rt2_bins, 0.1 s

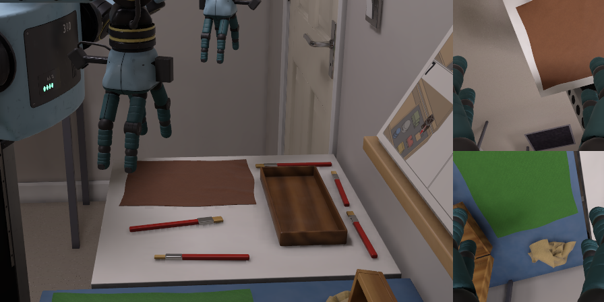R 414 -327 323, 0 0 -100, 0 100 0, 112, tips 19 -66 131, 19 66 131, -19 66 131, -19 -66 131. L 326 383 279, 0 0 -100, 0 -100 0, 112, tips 19 66 131, 19 -66 131, -19 -66 131, -19 66 131. Base. Camera 778 -1172 678, -25 89 -37, 96 27 1

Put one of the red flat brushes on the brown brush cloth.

0 128 128 128 128 128 128 0 128 128 128 128 128 128 128 128 128 128 128 128 128 128 125 127 129 133 0 128 128 128 128 128 128 128 128 128 128 128 128 128 128 128
